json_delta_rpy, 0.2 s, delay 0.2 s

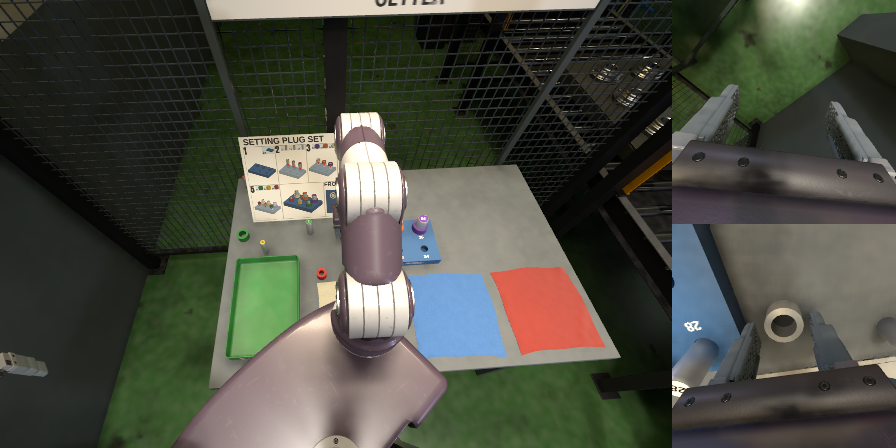R 346 -429 42, 1 0 -100, 63 77 0, 56. L 446 377 262, 0 0 -100, 0 100 0, 94. Base. Head -43 57. Camera -6 -48 906, 39 -37 -84, -68 -73 0

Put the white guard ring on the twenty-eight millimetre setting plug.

{"right": {"position": {"x": 0.1, "y": 0.0, "z": -5.6}}}
